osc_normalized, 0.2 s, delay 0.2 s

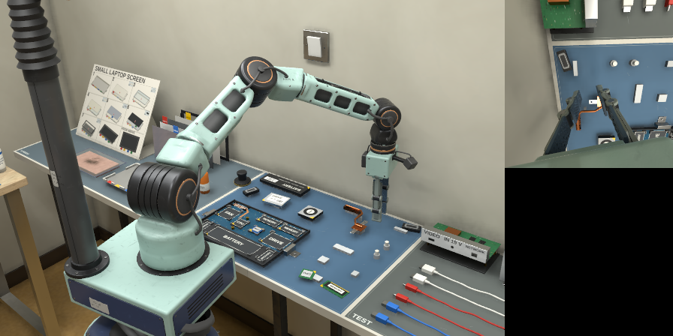R 596 -243 848, -1 0 -100, -100 -6 1, 37. Base. Camera -665 -659 1655, 75 49 -45, 52 -85 -6

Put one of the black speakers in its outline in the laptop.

[0.031, -0.085, -0.008, -0.004, -0.011, 0.014, 0.46, 0.000, 0.000, 0.000]
